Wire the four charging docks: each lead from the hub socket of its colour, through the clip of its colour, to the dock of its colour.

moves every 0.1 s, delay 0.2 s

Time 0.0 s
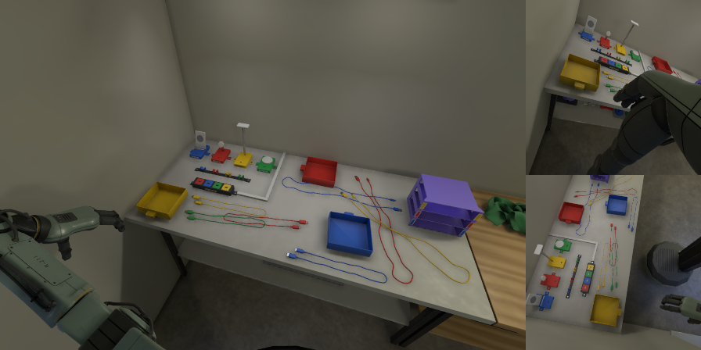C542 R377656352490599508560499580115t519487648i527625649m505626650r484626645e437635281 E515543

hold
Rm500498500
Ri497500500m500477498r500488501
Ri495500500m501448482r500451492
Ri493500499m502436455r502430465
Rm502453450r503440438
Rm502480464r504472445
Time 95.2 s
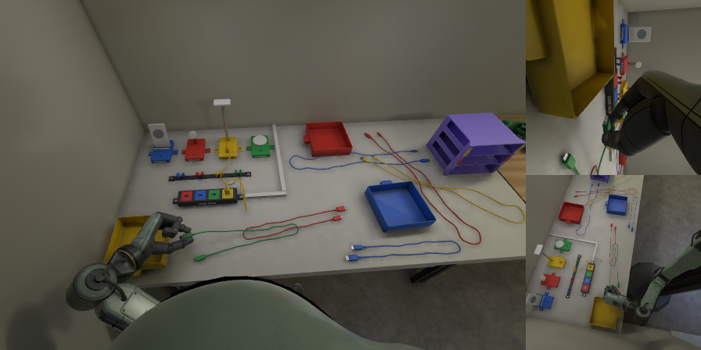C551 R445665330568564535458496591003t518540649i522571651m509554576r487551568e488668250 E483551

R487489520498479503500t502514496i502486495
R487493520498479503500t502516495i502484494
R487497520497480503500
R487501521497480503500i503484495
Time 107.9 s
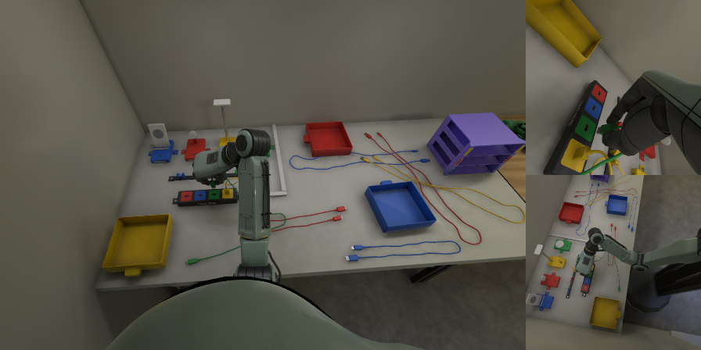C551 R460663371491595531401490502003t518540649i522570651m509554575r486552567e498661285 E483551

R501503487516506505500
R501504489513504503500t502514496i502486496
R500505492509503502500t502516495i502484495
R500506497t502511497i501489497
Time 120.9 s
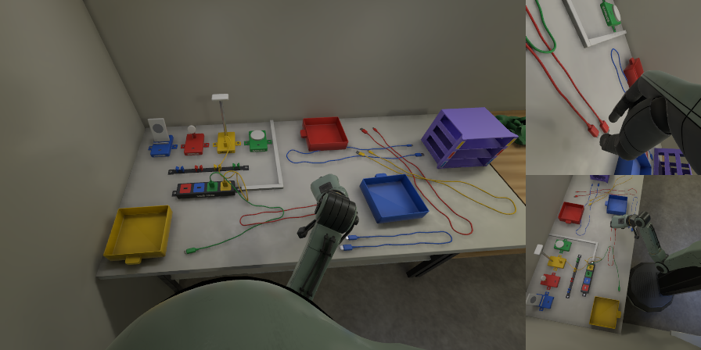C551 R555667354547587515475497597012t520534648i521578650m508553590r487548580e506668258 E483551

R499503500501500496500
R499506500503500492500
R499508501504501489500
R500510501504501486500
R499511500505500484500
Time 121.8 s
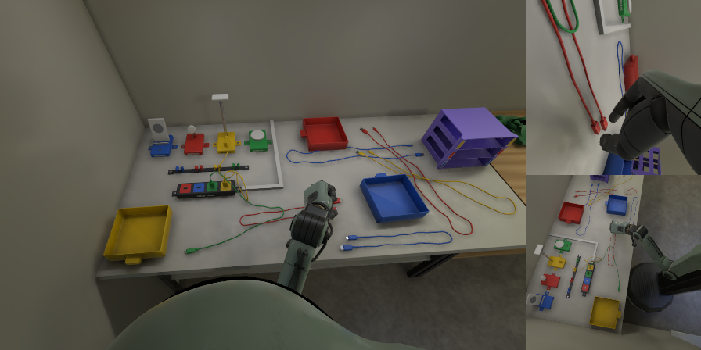C551 R556673355572566521475495597012t520534648i521578650m508553590r487548580e497669240 E483551

R500515500501500495500
R500512500
R500509500
hold
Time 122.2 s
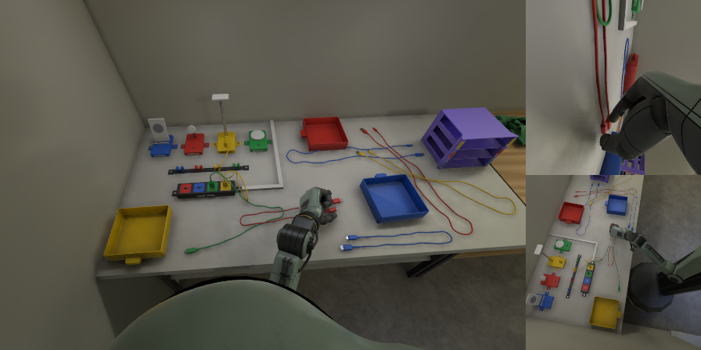C551 R556678356580556524475495597012t520534648i521578650m508553590r487548580e495669235 E483551

Ri500499500
Rt503504500i501496499m500500498r500500499
Rt503508499i501492498m500499496r500500496
Rt503509498i502490498
Rt503512497i502487497m500500496r500500496
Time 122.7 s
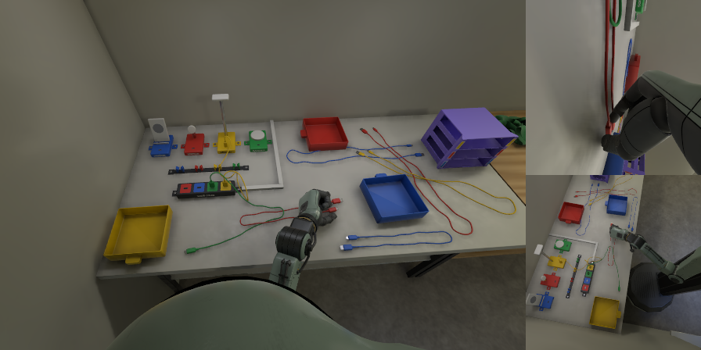C551 R556679356580555524475495597011t517535648i521577650m508553589r487548579e495669234 E483551

Rt503510497i502488497m500500496r500500497
Rt502509498m500500496r500500497
Ri502489497m500500496r500501497
Rt502509497i502488496m500500496r500501497
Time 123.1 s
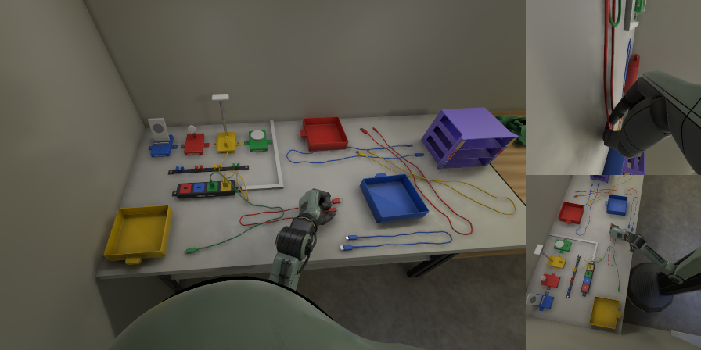C551 R556679356580555524475494597000t519543647i521571649m508552583r487548574e495669234 E483551

Rt502510497m500500496r500501497
R501503499i502487496m500500497r500501497
R501498499m500501497
R500491499499500501500
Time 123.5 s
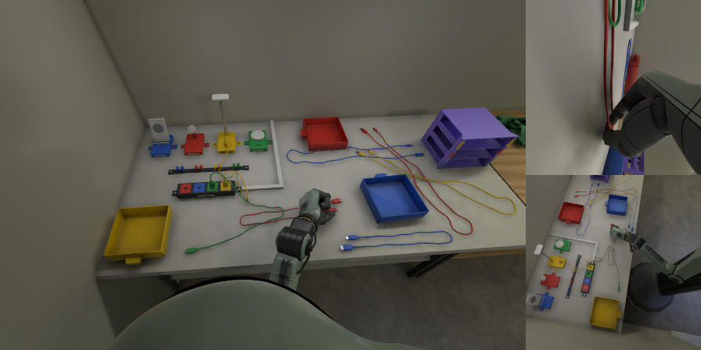C551 R556679356580555524475494597000t519543647i521571649m508553578r486550570e495669234 E483551

R494479499499499503500t501508498i501490497m500501498r500502498
R485472498498499505500t501504499i501495498
R472475496497497509500t501503500i501496499
R460481494495496513500t501505499i501494499
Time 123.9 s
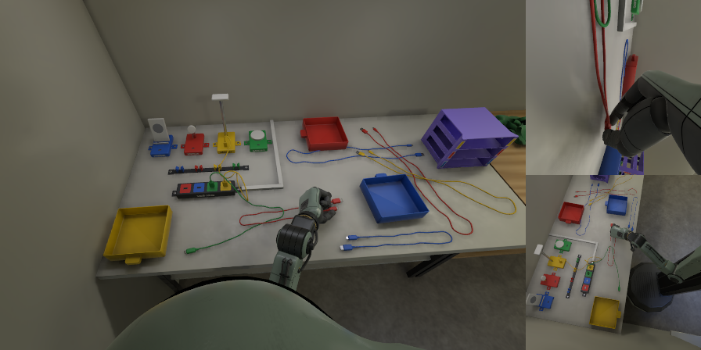C551 R554673355578558524474495596001t519542647i521570649m508554576r486551568e496669237 E483551

R455484494495496513500t501508498i501493498
R453488495495495512500t501509497i501491497
R452492495496494511500t501511496i501490496
R451494496496494509500t502512496i502489496
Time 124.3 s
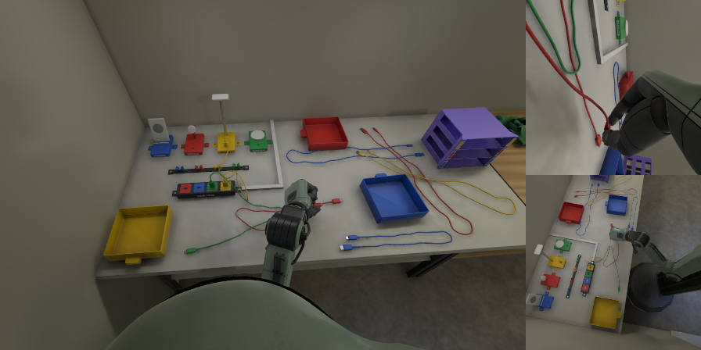C551 R536665352566571524469496595001t519542648i522570649m508554575r486552567e498669240 E483551

R450495496497494507500
R450496497497494507500i502488496
R451497497497492507500
R451496497497490506500
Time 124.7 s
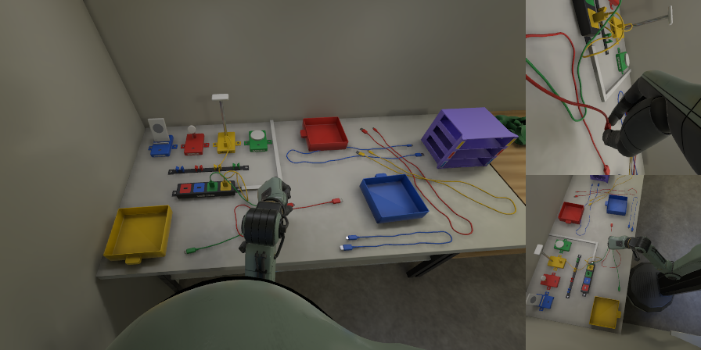C551 R514663350554580526461496592000t519542647i522570649m508554575r486552567e499669243 E483551

R451496498498487504500
R450496499498483503500
R450497499498481503500
R451496499498481503500
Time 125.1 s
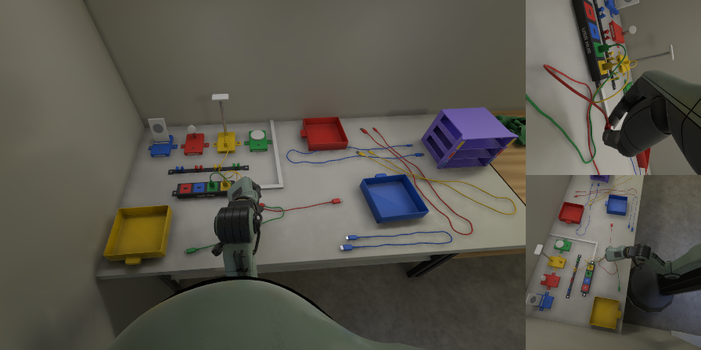C551 R491661349544584532446497584000t519542647i522570649m508554575r486552567e498669246 E483551

R452497500498480503500
R454497502499479502500
R458497505501478501500
R463497507502477500500
